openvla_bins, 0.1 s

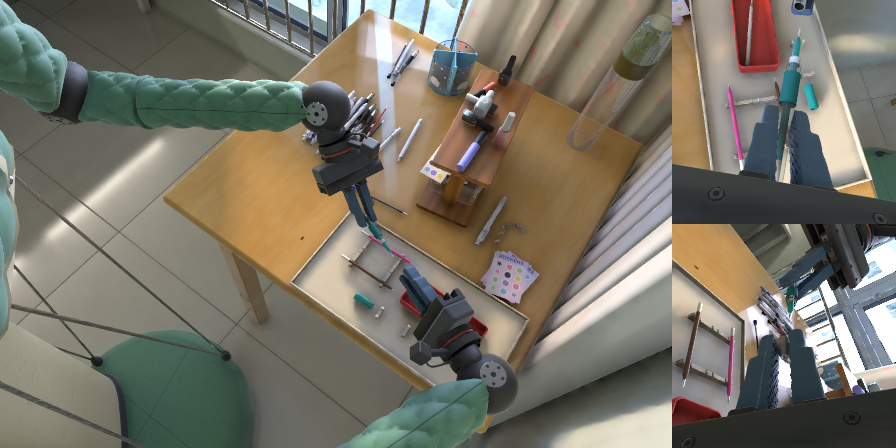R 125 91 847, -48 -71 52, 21 -67 -71, 11. L 54 -11 897, 35 88 33, -86 44 -26, 11. Base. Camera 1682, 2 -49 -87

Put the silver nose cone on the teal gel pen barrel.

124 123 130 132 125 128 0 128 128 128 128 128 128 0 128 128 128
